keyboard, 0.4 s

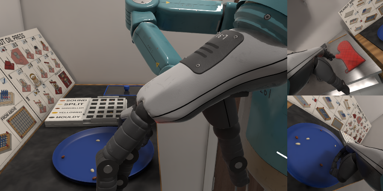R -26 358 588, -4 100 3, -80 -5 59, 0, tips 18 37 106, 19 54 108, 6 45 65. L 32 155 189, 0 100 0, 98 0 21, 96, tips 15 12 123, 21 -106 124, 4 -106 125. Base. Camera 391, 0 35 94, 100 0 0

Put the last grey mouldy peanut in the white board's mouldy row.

R> a45 r23 w53 q9
